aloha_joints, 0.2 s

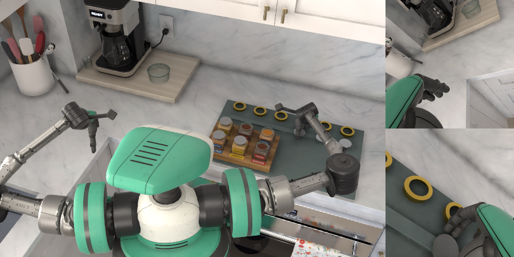R joints -34 96 31 91 71 -51 44, 518 -545 27, 0 2 -100, 88 -47 -1, 53, tips 15 13 124, 23 80 125, 7 81 126, -10 40 66, -22 39 60. L joints 111 78 -71 135 85 -92 57, 392 228 222, 0 0 -100, -100 0 0, 96, tips 15 12 123, 21 -106 124, 4 -106 125, -13 -107 122, -28 -104 102. Torso joints 251. Base. Camera -659 -8 1258, 71 -7 -70, -11 -99 -2
[1.945, 1.355, -1.231, 2.358, 1.486, -1.601, 0.989, 1.00, 0.015, 0.012, 0.123, 0.021, -0.106, 0.124, 0.004, -0.106, 0.125, -0.013, -0.107, 0.122, -0.028, -0.104, 0.102, -0.586, 1.683, 0.538, 1.595, 1.235, -0.883, 0.761, 0.55, 0.015, 0.013, 0.124, 0.023, 0.080, 0.125, 0.007, 0.081, 0.126, -0.010, 0.040, 0.066, -0.022, 0.039, 0.060, 0.251, 0.000, 0.000, 0.000]

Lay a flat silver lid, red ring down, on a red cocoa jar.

[1.945, 1.354, -1.231, 2.358, 1.486, -1.601, 0.989, 1.00, 0.015, 0.012, 0.123, 0.021, -0.106, 0.124, 0.004, -0.106, 0.125, -0.013, -0.107, 0.122, -0.028, -0.104, 0.102, -0.588, 1.685, 0.537, 1.594, 1.235, -0.879, 0.763, 0.54, 0.015, 0.014, 0.124, 0.023, 0.079, 0.125, 0.007, 0.079, 0.126, -0.010, 0.040, 0.066, -0.021, 0.039, 0.060, 0.251, 0.000, 0.000, 0.000]
